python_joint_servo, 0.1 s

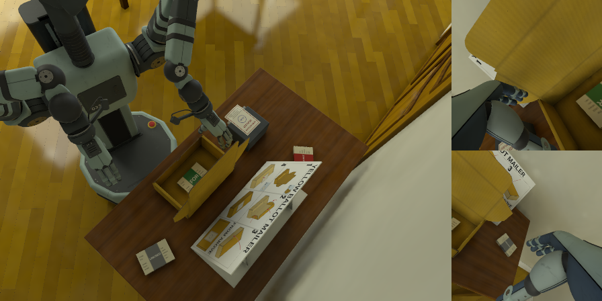R joints 162 25 72 113 75 -28 -4, 404 -92 302, 0 0 -100, 100 0 0, 81, tips 13 -10 103, 18 89 104, 3 90 105, -11 90 102. L joints 170 24 28 131 48 -8 16, 443 227 173, 3 -4 -100, -92 -39 -2, 81, tips 12 10 103, 18 -86 105, 3 -89 105, -11 -91 102. Torso joints 584. Base. Camera 817 -60 1184, -29 27 -92, 56 83 7
right.servo_j([2.829, 0.434, 1.250, 1.964, 1.312, -0.490, -0.067])
right.gripper.move(0.081)
right.move_thumb(0.013, -0.010, 0.103)
right.move_index(0.018, 0.089, 0.104)
right.move_middle(0.003, 0.090, 0.105)
right.move_ring(-0.011, 0.090, 0.102)
left.servo_j([2.969, 0.419, 0.480, 2.284, 0.839, -0.133, 0.285])
left.gripper.move(0.081)
left.move_thumb(0.012, 0.010, 0.103)
left.move_index(0.018, -0.086, 0.105)
left.move_middle(0.003, -0.089, 0.105)
left.move_ring(-0.011, -0.091, 0.102)
torso.move(0.584)
base.move(0.000, 0.000, 0.000)

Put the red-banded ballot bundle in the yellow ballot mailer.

right.servo_j([2.830, 0.434, 1.250, 1.963, 1.313, -0.491, -0.069])
left.servo_j([2.968, 0.737, 0.605, 2.290, 1.159, -0.105, 0.131])
left.move_thumb(0.012, 0.011, 0.103)
left.move_index(0.018, -0.089, 0.104)
